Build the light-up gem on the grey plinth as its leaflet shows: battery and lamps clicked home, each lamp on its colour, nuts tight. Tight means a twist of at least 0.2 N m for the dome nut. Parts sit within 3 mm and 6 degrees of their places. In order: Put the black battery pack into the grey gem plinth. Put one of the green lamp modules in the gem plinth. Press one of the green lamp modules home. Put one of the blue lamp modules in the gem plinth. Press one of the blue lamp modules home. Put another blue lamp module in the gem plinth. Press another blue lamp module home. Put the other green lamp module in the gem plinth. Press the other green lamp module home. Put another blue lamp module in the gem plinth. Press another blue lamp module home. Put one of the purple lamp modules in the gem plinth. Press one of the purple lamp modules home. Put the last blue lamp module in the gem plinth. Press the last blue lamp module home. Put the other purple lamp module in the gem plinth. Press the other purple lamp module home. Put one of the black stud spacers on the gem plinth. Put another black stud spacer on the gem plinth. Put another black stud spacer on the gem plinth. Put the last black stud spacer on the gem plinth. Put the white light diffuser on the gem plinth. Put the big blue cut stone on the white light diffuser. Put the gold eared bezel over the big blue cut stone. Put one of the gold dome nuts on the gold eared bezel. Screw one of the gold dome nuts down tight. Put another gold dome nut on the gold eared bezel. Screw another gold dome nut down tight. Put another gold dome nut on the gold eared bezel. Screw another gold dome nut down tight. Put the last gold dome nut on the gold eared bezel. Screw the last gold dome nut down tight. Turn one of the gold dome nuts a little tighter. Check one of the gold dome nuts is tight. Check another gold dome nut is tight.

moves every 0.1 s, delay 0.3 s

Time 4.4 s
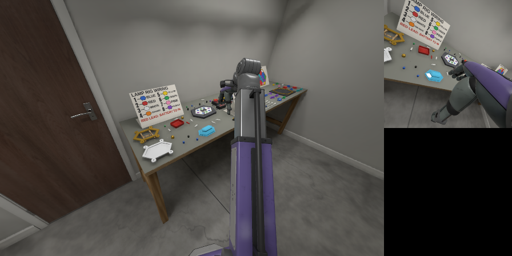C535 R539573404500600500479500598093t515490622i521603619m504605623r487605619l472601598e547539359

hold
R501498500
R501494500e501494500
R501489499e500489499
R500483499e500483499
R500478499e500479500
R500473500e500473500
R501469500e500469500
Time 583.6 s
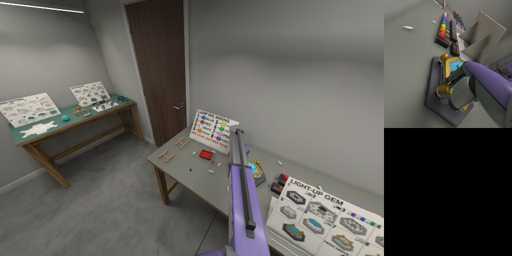C535 R597692428501600501554500416018t515530622i525563623m506563622r492529564l483531556e573639425

hold
R500498499
hold
hold
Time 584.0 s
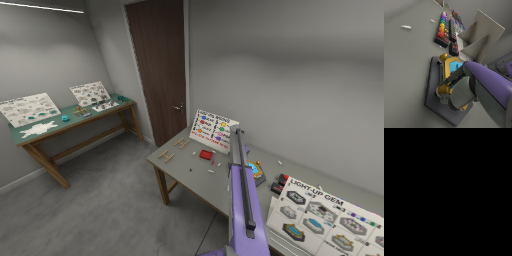C535 R597691428500600500554500416019t515530622i524564623m506563623r492529564l483531556e573639425

R500498499500497500500t501506498i499496499m500498499r500500499
R500498499500491500500t500501500i500499500m500499500r500500499
R500498499501474500500t500499500i500501500m500501500r499500500
R499498499501457500500r499500500
R499499499500446500500t500499500i500501500m500501500r500500499
R499499499500442499500t500498500i500501500m500501500r501500500
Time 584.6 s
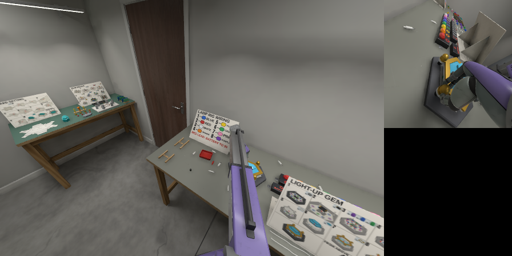C535 R598691428500600500558500418019t515529622i524564623m506563623r492529564l483531556e573639424

R500499499501441499500t500496500i500504500m500504500
R500499499501442499500t500497500i500504500m500504500
R500499498501442499500i500502500
R500499498501442500500i500502500r499501506l500500506
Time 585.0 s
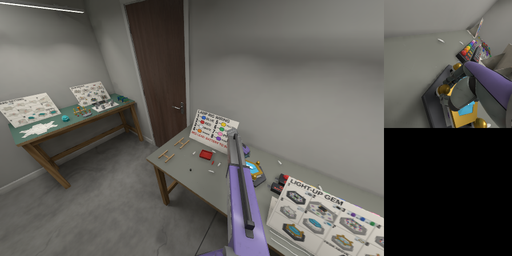C535 R598691428499600500595501468023t515528622i524566623m506565623r492529565l483531556e565638409

R500499498501442500500i500501500r499501507l500500509
R501499499502443500500r499501504l500499508
R501499499502442500500r500501503l499501505
R502498499502443500500t500501500m501500500r500501503l499501504
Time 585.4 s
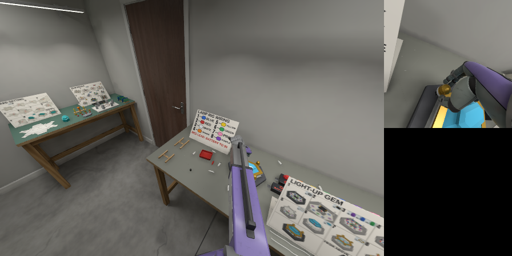C535 R597691428500600499590501544029t515525622i524569623m506569623r492529566l483531557e568638389

R502498499501443500500r500501503l500502504
R502499499501443501500r500501503
R501499500501442501500r500501503l500501502
R501499500501442502500l500500502
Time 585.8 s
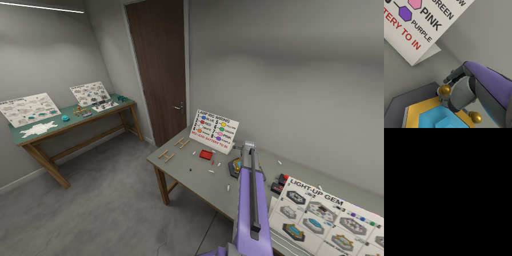C535 R597691428501600499535501594030t515525622i524570623m506569623r492530573l482531566e581638378

R501498500501442502500
R500499500500442501500l500500502
R500499500500441501500
R500499500499445501500
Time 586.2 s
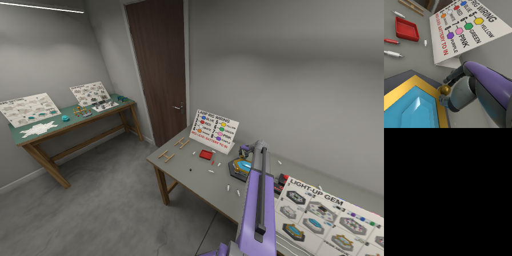C535 R597691428502600500461501592029t515526622i524570623m507569623r492532577l482532569e599638382

R501499500499463501500
R500499499499483501500
hold
hold
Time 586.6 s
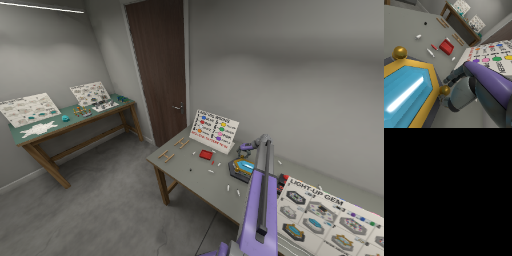C535 R597691428501600501408500539029t515526622i524570623m507569623r492532578l482532570e612638398

hold
hold
hold
R500500500
hold
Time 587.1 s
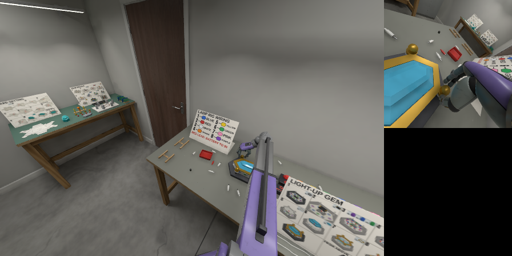C535 R597691428500600501403500525029t515526622i524570623m507569623r492532578l482532570e613639403

hold
R499499499
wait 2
R500499499500501500500t500504500i500492499m500496500
Rt500505500i500491499m500495500
R500499499500501500500t500505500m500495500
R499499500500501500500t500499500i500496500m500494500
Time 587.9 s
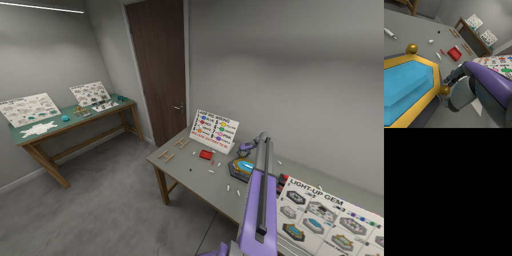C535 R597691428500600500403500525029t515526622i524570623m507569623r492532578l482532570e613639403

R499499500500503500500t500504499i499500500m500499499
R500499499500507500500t501510497i499497499m499497498r500499497l501500498
R500499499500524500500t501514496i499497499m499497498r500499496l502499496
R500499499500543500500t501510497m500497499r500499496
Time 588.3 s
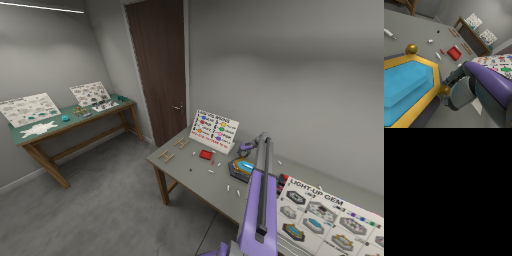C535 R597691428500600500404500527020t515528623i524563623m507564623r492532578l482532570e613639402

R499499499501555500500t501510497i499496499m500496499r500499496l502499496
R499499499501557500500t501512496i499495499m500495498r500499496l501499496
R499499499501557500500t502513496i499494499m500494498r500499496
R499499499501558500500t502514495m500493497r500499496l501500496
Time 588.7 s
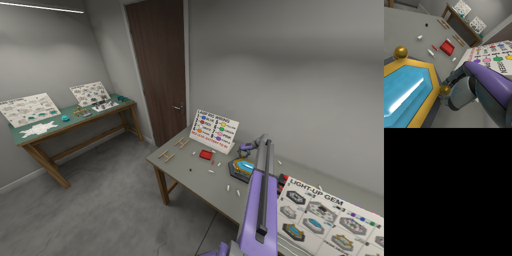C535 R597691428500600500415500553018t515530622i524563623m506564622r492531575l483531567e610639395

R499499499501558499500r500499496l501500496
R499499499500558499500i499494498r500499496
R500499499500558499500t504513496m499492497r500499496l500500497
R500499499500558499500r500500496
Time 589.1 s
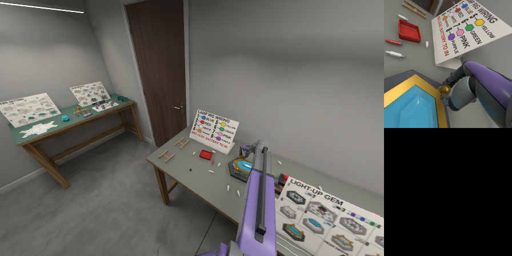C535 R597692428499600500466500594018t514530622i523562623m507564623r492530571l483530563e597639381

R500498499501559499500
R501498499500558499500t506511497m499489497r500500497
R502498499500558499500
R502498498499559499500t503509497i498494499m500487495r500500497
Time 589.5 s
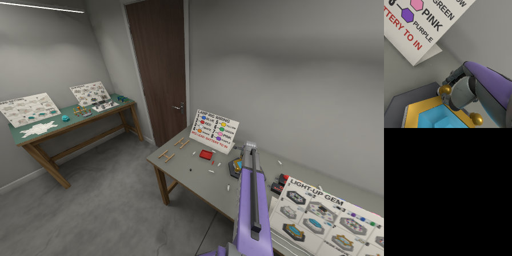C535 R597692428499600500549501587017t512532621i524562622m506566623r492529566l483530558e579638379

R501498498499559499500
R501499498498558499500i498492498m500490495
R500499499499558500500t505512496m499492497
R500499500499559500500
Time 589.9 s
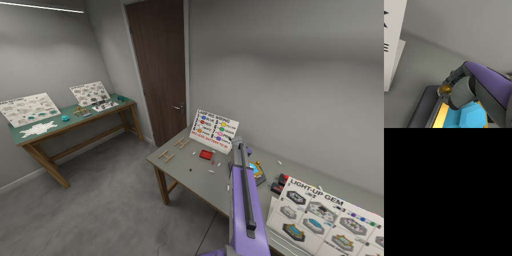C535 R597692429499600501596501528017t515532621i524563623m506565623r492529565l483531557e566638392

R499499500499559501500
R499498499498554501500t504508498i498494499m500496499l501500500
R500498500498536501500t505509497i498492498
Rt507511497i498491498m500495498
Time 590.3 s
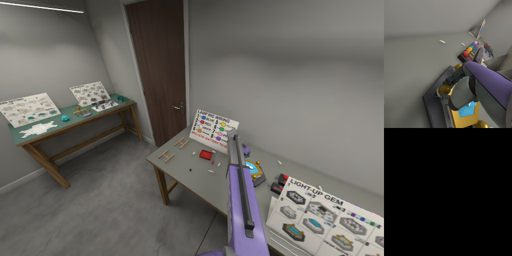C535 R597692428500600502588501453017t515531622i524563623m506563622r492529564l483531557e566639412

Rt505513496m500494498
Ri498491498
R500499499500500500500t502512496r499500499
Rm500494497
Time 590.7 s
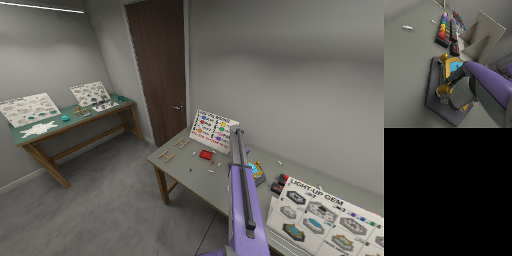C535 R597691428500600500554500416017t516531622i524564623m506563623r493529564l483530556e573639425

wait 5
R499498500500498500500t501506498i499495499m500497499
R499498501500492500500t500501500i500501500m500500501r501500500l501500500
R499498501501473500500t500499500m500501500r501500500l501500500
R499498501501454500500r499500500l500500501
R499498500500442500500t500498500i500499500m500499499r499500500l499500500
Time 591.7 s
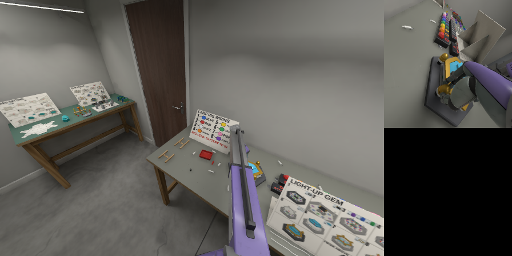C535 R597692428500600500555500416017t516531622i524564623m506563622r492529564l483530556e573639425

R499499499500440499500t500498500i499500500m500499499
R499499499501439499500t500495500i500503499m500503499l500500501
R499499499501439499500i500505499m501504499r500501505l501500502
R500499499501439499500t499497500m501504499l500501507
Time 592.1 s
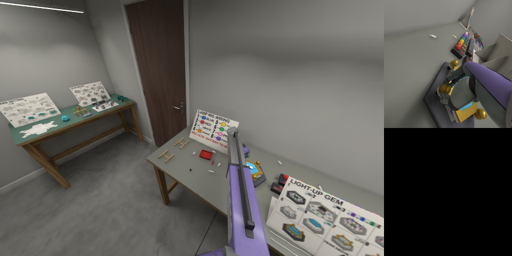C535 R597691429499600500588501453022t516530622i524567623m505567623r492529564l483530556e566638414

R501499498501442499500t499498500i500502499m501502500r500500507l500501511
R501498498502461499500m500500501r499501505l500502510
R501498499502483500500
Rr499501503l500501504
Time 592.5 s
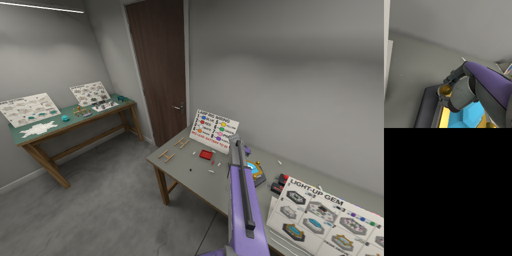C535 R597691429500600499595501530030t516525622i524570623m506570622r492529568l483530559e566638393

Rr500501503l500501504
Rr500501503l501501502
Rt500503500i500499500m500496500r500501502l501501502
R500499499t500506500i500495500m500493500
